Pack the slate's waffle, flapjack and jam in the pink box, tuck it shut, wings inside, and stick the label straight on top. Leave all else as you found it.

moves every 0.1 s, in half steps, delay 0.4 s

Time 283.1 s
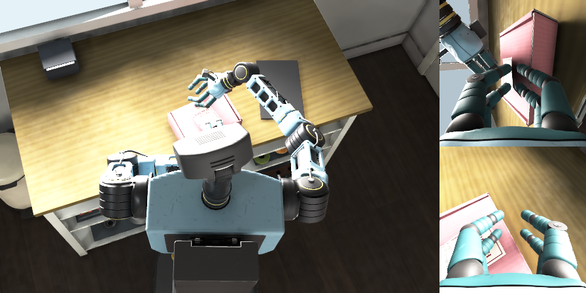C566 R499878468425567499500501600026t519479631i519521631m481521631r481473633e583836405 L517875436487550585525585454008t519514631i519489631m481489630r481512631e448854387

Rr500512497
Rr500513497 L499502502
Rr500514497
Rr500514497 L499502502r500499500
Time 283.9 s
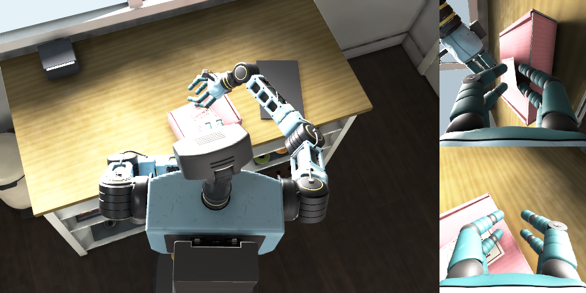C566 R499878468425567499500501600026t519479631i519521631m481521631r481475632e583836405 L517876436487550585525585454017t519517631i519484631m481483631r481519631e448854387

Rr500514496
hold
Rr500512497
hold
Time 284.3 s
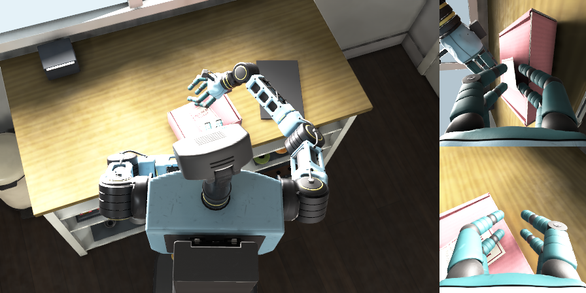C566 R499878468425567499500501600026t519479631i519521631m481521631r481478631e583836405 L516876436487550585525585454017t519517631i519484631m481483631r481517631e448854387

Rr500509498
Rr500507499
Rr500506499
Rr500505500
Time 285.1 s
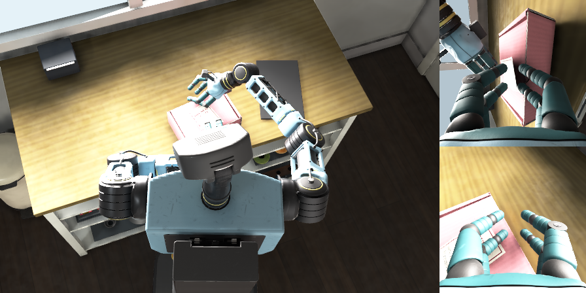C566 R499878468425566500500501600026t519479631i519521631m481521631r481484630e583836405 L516876436487550585525585454017t519517631i519484631m481483631r481516631e448854387

R538452501502498499500r500499500
R561446501r500495501
R578450504r500494501
R583454504500498500500
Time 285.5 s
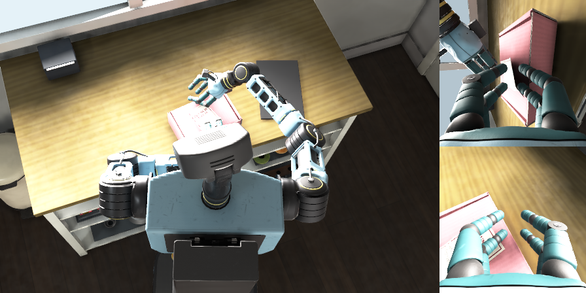C566 R500878468426567500500501600026t519479631i519521631m481521631r481484631e583836405 L517876437487551585525585453017t519517631i519484631m481483631r481516631e448854387

R572464503 L500500500
R553472503500496500500r500499500 Lr500501501
R532482501
hold
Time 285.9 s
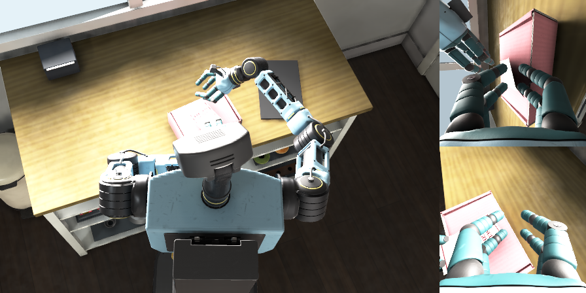C566 R507870469426567500500500600026t519479631i519521631m481521631r481482631e590834404 L517876436487550585525585454017t519517631i519484631m481483631r481516631e448854387

hold
hold
Lr500499499
hold
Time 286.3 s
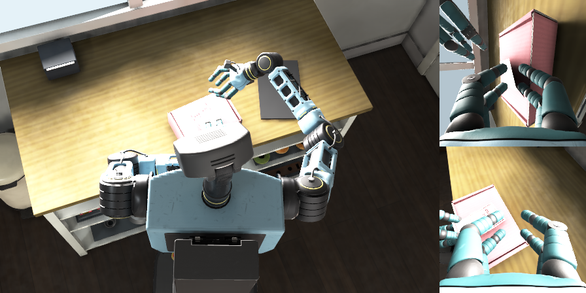C566 R517865470426567499498500600026t519479631i519521631m481521631r481479631e596832403 L517876437487551585525585454017t519517631i519484631m481483631r481517632e448854387

hold
hold
hold
R499500498
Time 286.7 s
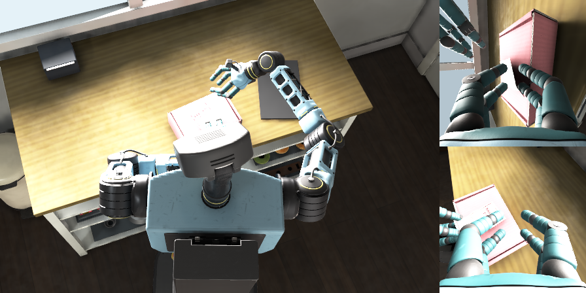C566 R518865470426567499498500600026t519479631i519521631m481521631r481479631e596832403 L517876437487550585525585454017t519517631i519484631m481483631r481517632e448854387

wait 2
L498498499500502500500
L496494501500504500500
L492490502500508500500
L491486505500512500500
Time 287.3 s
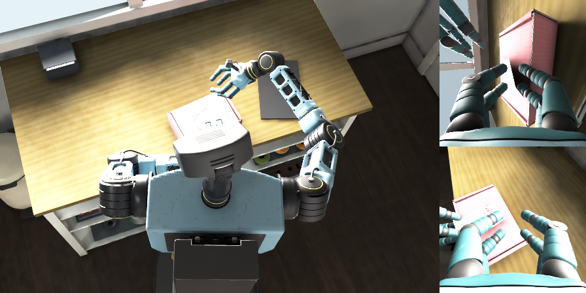C566 R518865470426567499498500600026t519479631i519521631m481521631r481479631e596832403 L517876437487550585525585454017t519517631i519484631m481483631r481516631e448854387

L488488508500514500500
L486492510500516500500
L486498510500516500500e461484508
L488504508500514500500r500501500
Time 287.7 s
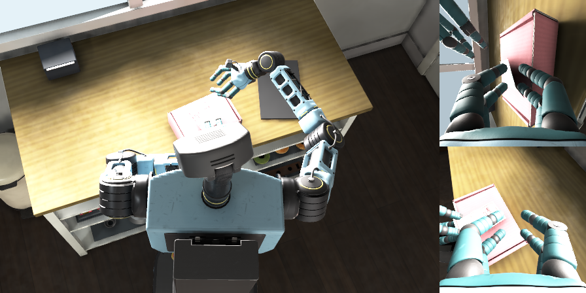C566 R518865470426567499498500600026t519479631i519521631m481521631r481479631e596832403 L516875437489551586524585453017t519517631i519484631m481483631r481516631e447854387

L491506505500510500500
L494506502
L496504499500504500500
L498502499
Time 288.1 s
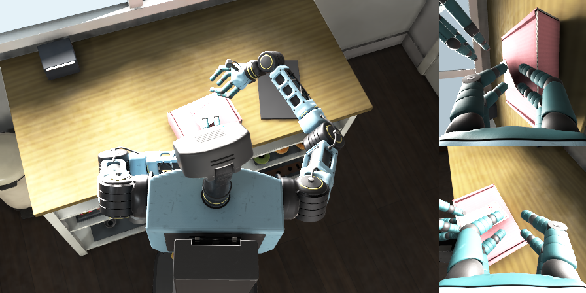C566 R518865470426567499498500600026t519479631i519521631m481521631r481479631e596832403 L514874439496551586519585451017t519517631i519484631m481483631r481516631e441852388

hold
hold
Lr500499501
hold
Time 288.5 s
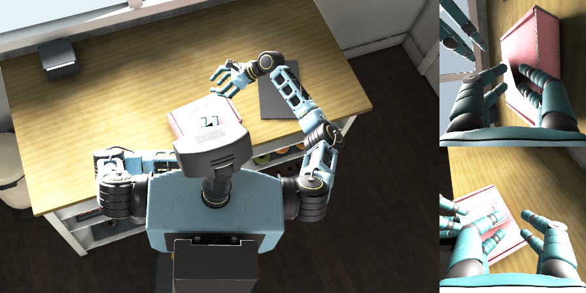C566 R518865470426567499498500600026t519479631i519521631m481521631r481479631e596832403 L514875439499551586518585450017t519517631i519484631m481483631r481517631e438851388

hold
hold
L501498496r500500499
hold
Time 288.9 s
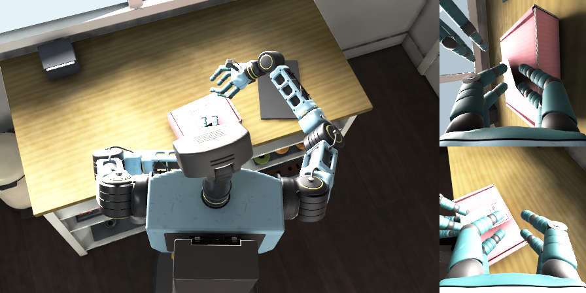C566 R518865470426567499498500600026t519479631i519521631m481521631r481479631e596832403 L513875439500551586517585450017t519517631i519484631m481483631r481517631e437851388

hold
hold
hold
R492502494t500506500i500495500m500494500r500506500
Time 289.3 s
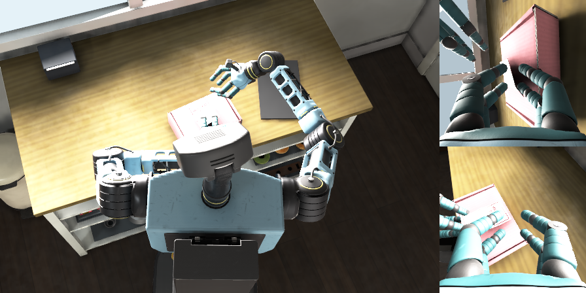C566 R518865470426567499498500600026t519479631i519521631m481521631r481479631e596832403 L514875439500551586517585450017t519517631i519484631m481483631r481516631e437851388

R482506489
R466512479t500503500i500497500m500497500r500502500
R453516468t500504499i500493498m500493498r500507498
R440522461t500501500i500498500m500499500r500501500e488514495
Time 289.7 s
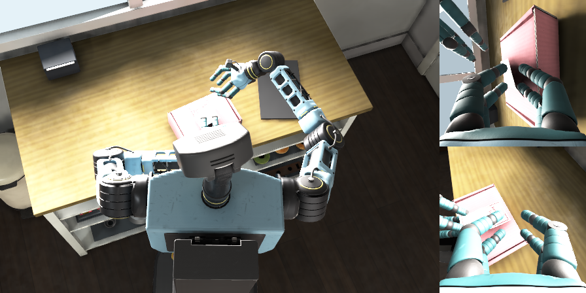C566 R518865470426567499498500600025t519479631i519521631m481521631r481479631e596832403 L514875439500551586517585450017t519517631i519484631m481483631r481516631e438851388

R435526457m500499500
R435530459
R442532461
R460536470500502500500
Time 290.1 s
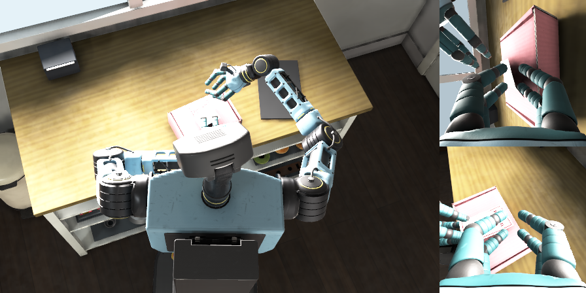C566 R513867467426567499498500600014t519485631i519515631m481515631r481486631e595834403 L514875439500551586517585450017t519517631i519484631m481483631r481516631e438851388

R474536476
R487534485
R495530489
R498524492
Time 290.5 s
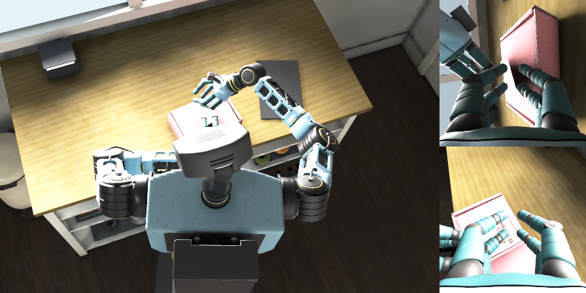C566 R503872461426567499498500600014t519485631i519515631m481515631r481485631e593836402 L514875439500551586517585450017t519517631i519484631m481483631r481516631e438851388

R498518494 Lr500501501
hold
hold
Rm500501501
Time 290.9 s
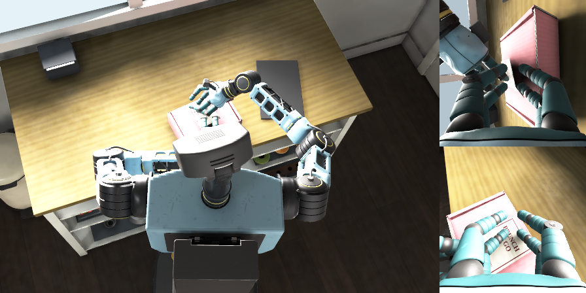C566 R501877458426567499499500600014t519485631i519515631m481514631r481485631e591839401 L514875439500551586517585450017t519517631i519484631m481483631r481516631e438851388

R501512498
Lr500499499
Rr500499500
Lt500508500i500491500m500492500r500509499
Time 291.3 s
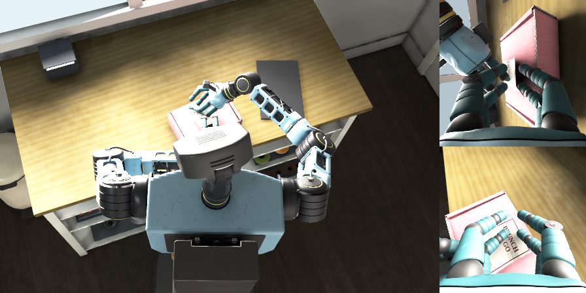C566 R500878458426567500499499600014t519485631i519515631m481515630r481485631e591839400 L514875439500551586517585450017t519517631i519484631m481483631r481518632e438851388

Rm500502501 L499498498r500511499
Lm500493500r500511499
Rm500502502 Lr500507499
Rm500503502
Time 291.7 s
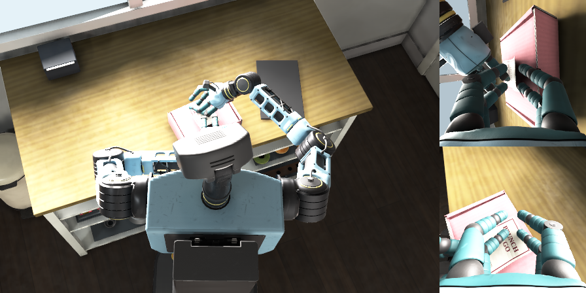C566 R500878458426567500499499600014t519485631i519515631m481514630r481485631e591840400 L514875439500551586517585450017t519517631i519483631m481483631r481517631e438851388

Lr500502500
Lr500499500
Rm500504502 L499496498r500496501
L499494498
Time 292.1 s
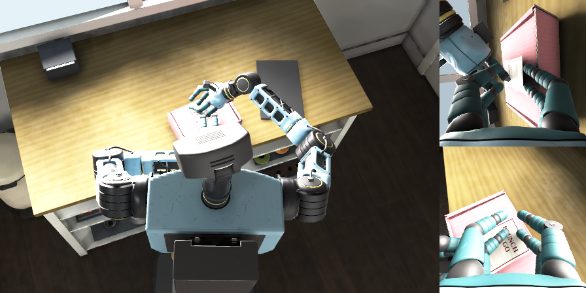C566 R500878458426567500499499600014t519485631i519515631m481514630r481485631e591840400 L513875439500551586517585450033t519525631i519475631m481476631r481528631e437851388

hold
Rm500504503 L501494496
L501494496
Rm500505503 L501494496
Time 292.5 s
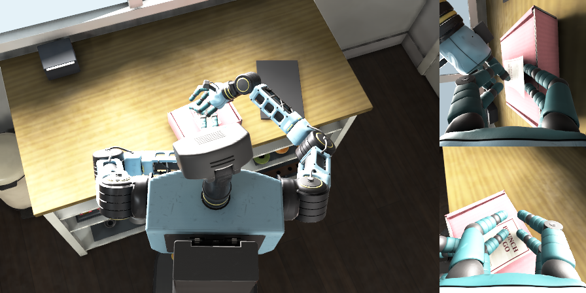C566 R500878458426567500499499600014t519485631i519515631m481514630r481485631e591840400 L514875439500551586517585450034t519525631i519475631m481475631r481527631e438851388

hold
hold
L500498500
Rm500506502
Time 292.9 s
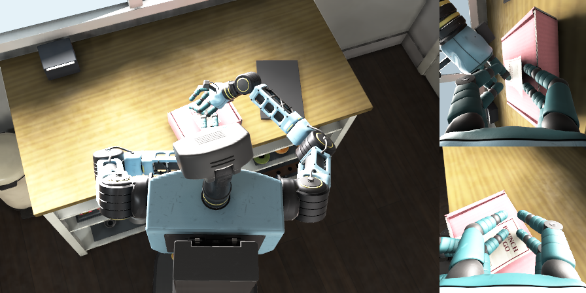C566 R501878458426567500499499600014t519485631i519515631m481514631r481485631e591840400 L514874438500551586517585450034t519525631i519475631m481475631r481526631e438851388

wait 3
Rm500506503
Rm500507503
L499500502
hold
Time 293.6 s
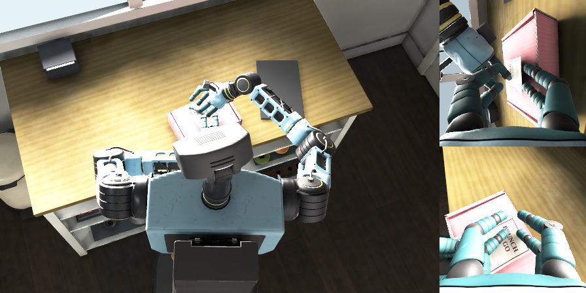C566 R501878458426567500499499600014t519485631i519515631m481514631r481485631e591840400 L514873438500551586517585450034t519525631i519475631m481475631r481525631e438851388

hold
hold
Rm500508502
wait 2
L499500498
Rm500508503 L501500498
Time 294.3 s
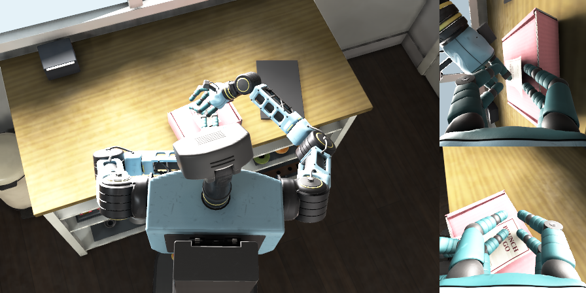C566 R501878458426567500499499600014t519485631i519515631m481514631r481485631e591840400 L514873438500551586517585450034t519525631i519475631m481475631r481525631e438851388

L502500493
L505500490
Rr500501500 L507500483
L508500479
L509498474
L511498474
Rm500508503 L508498479
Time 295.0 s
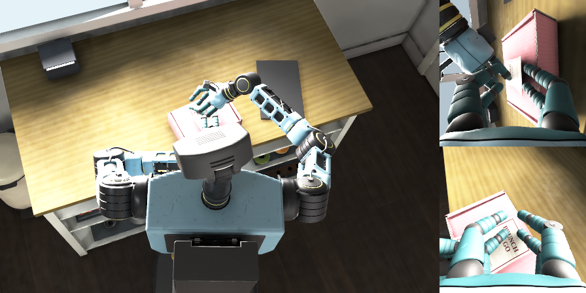C566 R501878458426567500499499600014t519485631i519515631m481515631r481485631e591840400 L514873437500551586517585450034t519525631i519475631m481475631r481525631e438851388

L506498484
Rm500509504 L503498491
hold
hold
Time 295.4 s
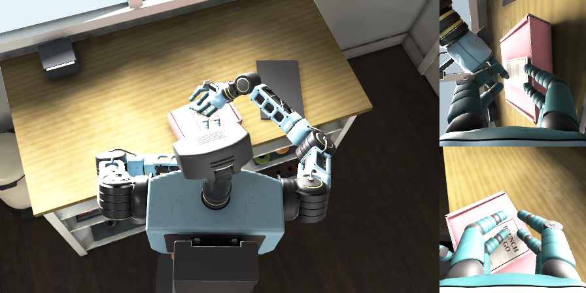C566 R501878458426567500499499600014t519485631i519515631m481515631r481485631e591840400 L516873434500551586517585450034t519525631i519475631m481475631r481525631e440852387

hold
Rm500509503r500499500
hold
R499508498t500494500i500506500m500516502r500494500 L496500499t500508501i500492500m500492500r500508500
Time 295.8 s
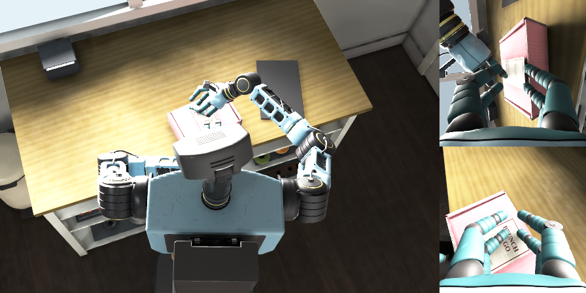C566 R501878458426567500499499600014t519485631i519515631m481515631r481485631e591840400 L517873432500551586517585450034t519525631i519475631m481475631r481525631e441853387

R499498498m500518502r500494500 L491498497
R497488497498496499500m500519502 L481492491500498500500t500507500m500493500e485494500
R498478492498490501500m500517502 L467486487500494500500e477492499
R492476481498482501500m500509500 L454480480500492500500
R490484467496472501500m500494499 L444476475500492500500
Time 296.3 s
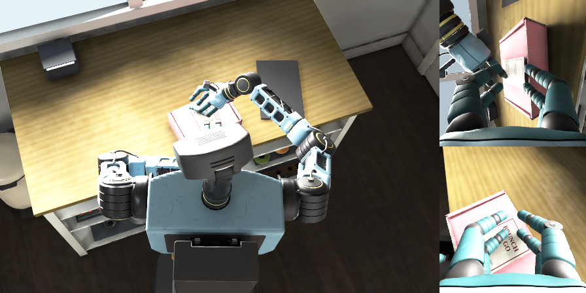C566 R501878458426567500499499600016t519484631i519516631m481515631r481484631e591840400 L517873432500551586517585450036t519526631i519474631m481474631r481527631e441853387

R490502466498470499500m500490498 L439474472500492500500
R493518475498478499500m500490498 L438474473500490500500
R496524487m500494499 L438476475500490500500
R498522494 L443478475500490500500e459488489
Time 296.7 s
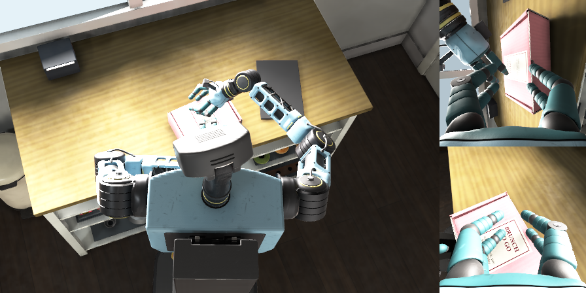C566 R500876457426567496495500600026t519479631i519521631m481532633r481479631e591838401 L512871430498551586519585450049t519533631i519467631m481468631r481533631e438852386

R501516496502498501500 L450480479502492501500
R500512494510500505500m500499500 L462484484
R502506493512500507500 L476490490501496502500
R500494494510500505500 L488494495
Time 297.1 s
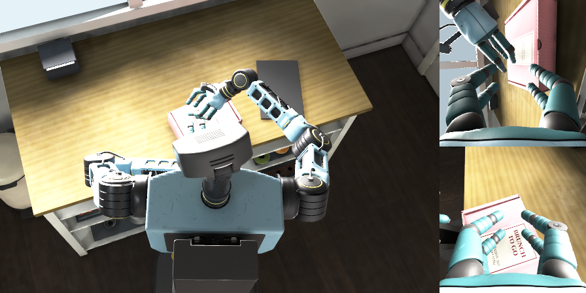C566 R499877453427567486482501598026t519479631i519521631m481523631r481479631e588838402 L502867426495551586521584451050t519533631i519467631m481467631r481533631e430851384

R506484500m500498500 L495498497500498500500
R517474507498500501500m500499500
R534476515493500498500
R549486525490500495500
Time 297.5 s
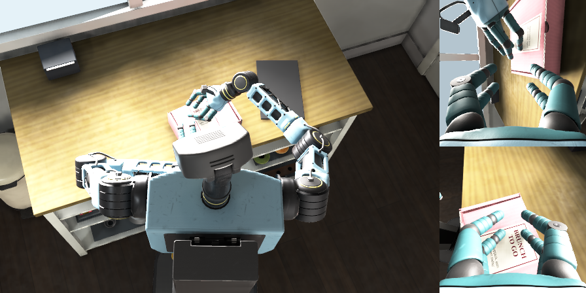C566 R499878453426566488481497598026t519479631i519521631m481522631r481479631e589840401 L496864424492551586522585452050t519533631i519467631m481467631r481533631e425849382

R550504527489500493500
R537518520492500494500
R519526509
R509522502
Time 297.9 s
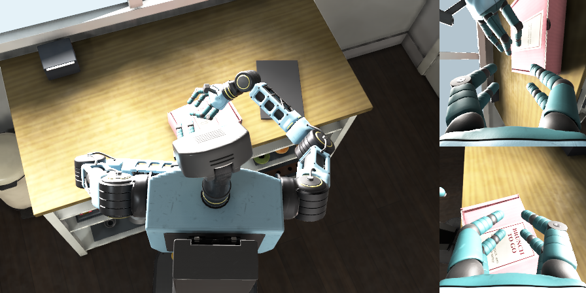C566 R501875454426566489481496598026t519479631i519521631m481521631r481479631e591839401 L495864424491551586523585452050t519533631i519467631m481467631r481533631e425849382

R503516497504500501500
R503510495510500505500m500501500
R503504495512500507500
R503494495510500505500m500501501
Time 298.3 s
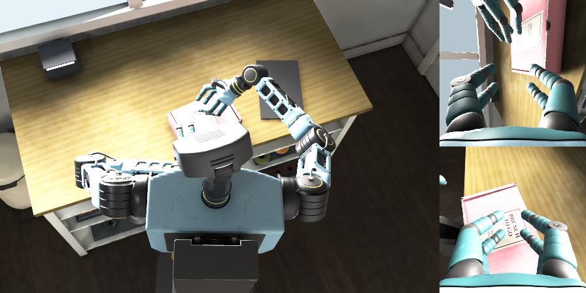C566 R507877457427567485481501598026t519479631i519521631m481521631r481479631e591837402 L495864424491551586523585452050t519533631i519467631m481467631r481533631e425849382

R505484490e520496496
R511476480500500500500
R519476465493500498500
R528488448488500495500
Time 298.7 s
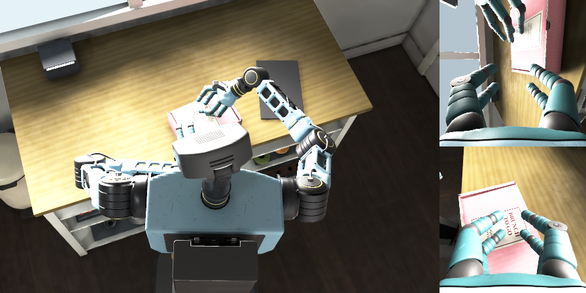C566 R508878457426566488481497598026t519479631i519521631m481521630r481479631e592839401 L495864423491551586523585452050t519533631i519467631m481467631r481533631e425849382

R530504447488500493500
R522520462
R511526480
R503524491
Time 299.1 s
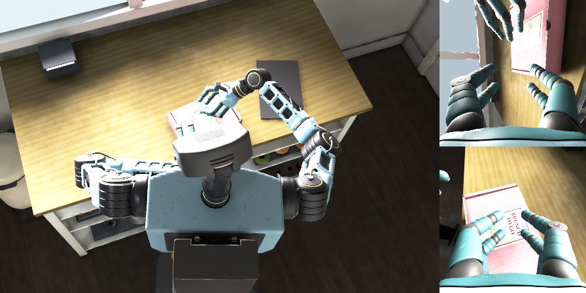C566 R509875455426566489481496598026t519479631i519521631m481522631r481479631e596838399 L495864424491551586523585452050t519533631i519467631m481467631r481533631e425849382

R501516496502500501500
R502510493510500505500
R502504493512500507500
R501494496510500505500m500499500
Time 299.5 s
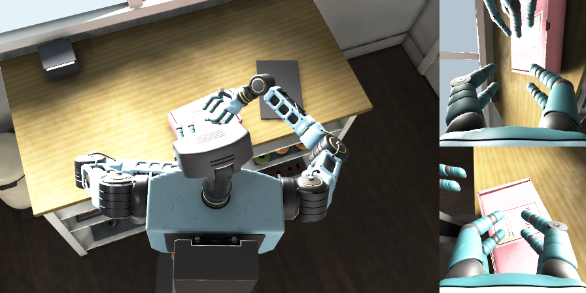C566 R513877448427567486482501598026t519479631i519521631m481522632r481479631e601839396 L495864423491551586523585452050t519533631i519467631m481467631r481533631e425849382

R494482493
R483474491498500499500
R465474481493500496500
R446486472490500495500
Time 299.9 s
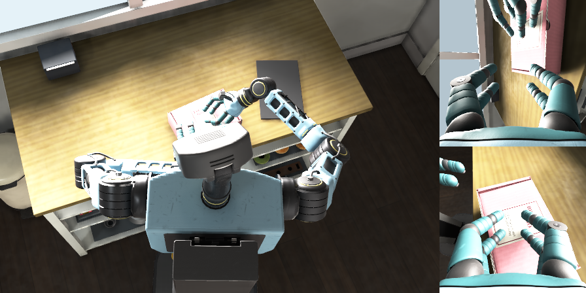C566 R513878448426566488482497598026t519479631i519521631m481522631r481479631e602840395 L495864423491551586523585452050t519533631i519467631m481467631r481533631e425849382

R446504472490500495500
R461518480493500496500
R480526489
R492524494
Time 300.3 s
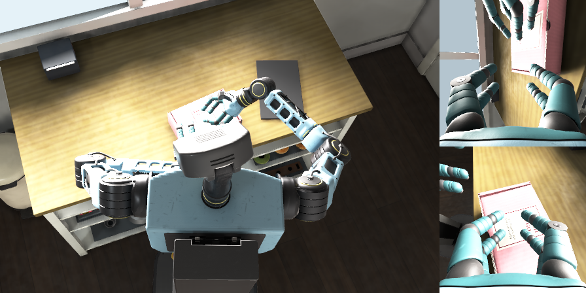C566 R511875447426566489482496598026t519479631i519521631m481521631r481479631e602840395 L495864424491551586523585452050t519533631i519467631m481467631r481533631e425849382

R499516496502500501500
R501510496510500505500
R502510493512500507500m500501500
R503508495510500505500
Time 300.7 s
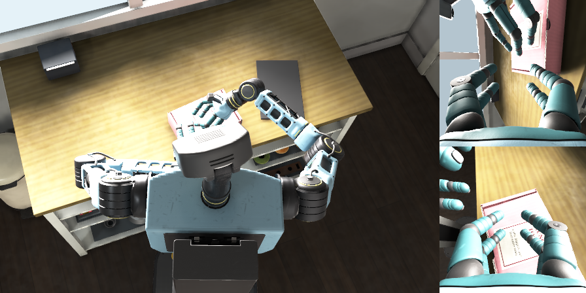C566 R504877443428567485482501598026t519479631i519521631m481521631r481479631e597841396 L495864423491551586523585452050t519533631i519467631m481467631r481533631e425849382

R501508496m500501501
hold
Rr500498501
hold
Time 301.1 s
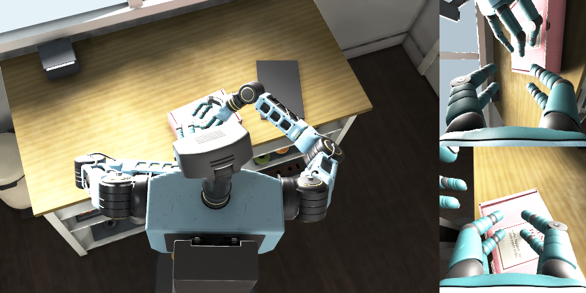C566 R504878443426566488482497598026t519479631i519521631m481520631r481479631e598842395 L495864423491551586523585452050t519533631i519467631m481467631r481533631e425849382

Rt500494500i500506500m500506500r500492502
R500502500t500488500i500512500m500514499r500483501
R502492499m500516499r500480501
R507474502m500510500r500479501e511486507
R514452506m500502500r500482500
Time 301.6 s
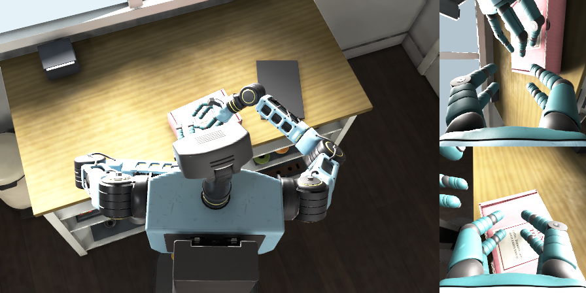C566 R504878443425566490482495598026t519479631i519521631m481521631r481480630e599842394 L495864423491551586523585452050t519533631i519467631m481467631r481533631e425849382

R532434522r500497500
R549428538m500498500r500505500
R561428551r500508500
R567430557
